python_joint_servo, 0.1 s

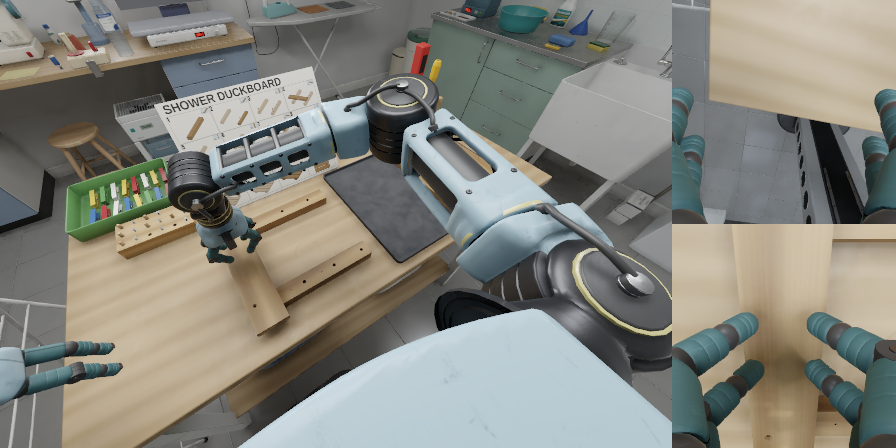R joints 95 17 -103 94 -94 77 -13, 477 -8 89, 14 0 -99, 1 -100 0, 30, tips 19 -24 131, 19 22 131, -19 23 131, -19 -22 131. L joints 101 83 -95 138 -85 93 -23, 330 272 153, 0 0 -100, 20 -98 0, 112, tips 19 66 131, 19 -66 131, -19 -66 131, -19 66 131. Torso joints 740. Base. Head -32 53. Camera 117 -38 552, 51 -33 -80, -54 -84 0
right.servo_j([1.662, 0.300, -1.792, 1.632, -1.639, 1.336, -0.230])
right.gripper.move(0.030)
right.move_thumb(0.019, -0.024, 0.131)
right.move_index(0.019, 0.022, 0.131)
right.move_middle(-0.019, 0.023, 0.131)
right.move_ring(-0.019, -0.022, 0.131)
left.servo_j([1.767, 1.448, -1.665, 2.416, -1.484, 1.619, -0.400])
left.gripper.move(0.112)
left.move_thumb(0.019, 0.066, 0.131)
left.move_index(0.019, -0.066, 0.131)
left.move_middle(-0.019, -0.066, 0.131)
left.move_ring(-0.019, 0.066, 0.131)
torso.move(0.740)
base.move(0.000, 0.000, 0.000)
head.move(-0.566, 0.918)

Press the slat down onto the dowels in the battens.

right.servo_j([1.642, 0.215, -1.797, 1.384, -1.700, 1.277, -0.368])
right.gripper.move(0.032)
right.move_index(0.019, 0.024, 0.131)
right.move_middle(-0.019, 0.024, 0.131)
right.move_ring(-0.019, -0.024, 0.131)
left.servo_j([1.767, 1.450, -1.665, 2.417, -1.484, 1.618, -0.401])
